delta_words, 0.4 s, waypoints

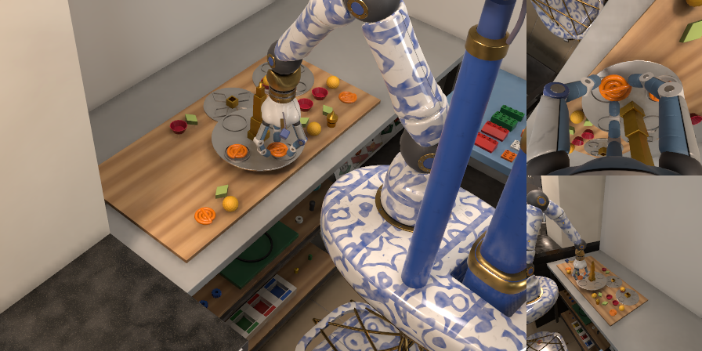R 75 1097 1200, 0 100 -1, -89 0 45, 45, tips 0 -30 146, 28 15 146, -26 15 146. Base. Camera 1188, 3 71 71, 100 -4 0

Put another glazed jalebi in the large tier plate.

R right 15 down 7 away 32 tipaway 1 close 14t500506499i493494498m505497498 B500500500
